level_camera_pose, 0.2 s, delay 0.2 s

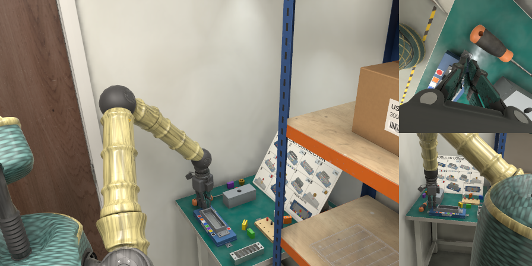R -32 962 1300, 0 100 0, 76 0 65, 7. Camera 1009, -2 43 90, 100 6 0
R492741575500600500576500565007

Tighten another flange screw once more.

R492741575500600500569500572000
